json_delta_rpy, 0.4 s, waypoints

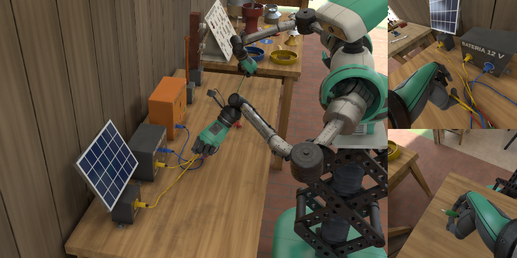R 474 -471 869, 31 -38 -87, -95 -8 -31, 3, tips 18 33 107, 18 57 108, 7 46 62, -10 43 56, -22 42 50. L 529 298 912, 31 -15 -94, -43 -90 0, 10, tips 18 -29 106, 18 -65 108, 6 -43 74, -10 -40 66, -21 -39 60. Base. Camera 258 1546 1807, 20 -82 -53, -97 -23 0

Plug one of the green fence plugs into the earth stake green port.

{"right": {"position": {"x": -2.0, "y": -28.0, "z": -0.3}, "rotation": {"roll": 0.0, "pitch": -0.5, "yaw": 0.0}, "grip": 0.00, "thumb": {"thumb_x": -0.1, "thumb_y": 7.2, "thumb_z": -4.2}, "index": {"index_x": 1.9, "index_y": -9.8, "index_z": -5.7}, "middle": {"middle_x": 0.0, "middle_y": -0.5, "middle_z": 0.4}, "ring": {"ring_x": 0.3, "ring_y": -0.7, "ring_z": 0.4}, "little": {"little_x": 0.1, "little_y": -0.3, "little_z": 0.2}}, "left": {"position": {"x": -2.6, "y": 9.7, "z": -6.3}, "rotation": {"roll": 0.1, "pitch": 0.1, "yaw": -0.8}, "grip": 0.40, "thumb": {"thumb_x": -4.6, "thumb_y": 25.1, "thumb_z": 7.2}, "index": {"index_x": -2.6, "index_y": -19.4, "index_z": 7.9}, "middle": {"middle_x": 0.0, "middle_y": -0.1, "middle_z": 0.2}, "ring": {"ring_x": -0.1, "ring_y": -0.4, "ring_z": -0.3}, "little": {"little_x": -0.6, "little_y": -0.1, "little_z": -0.4}}, "base": {"forward": 0.0, "left": -0.1, "turn_left": 0.0}}
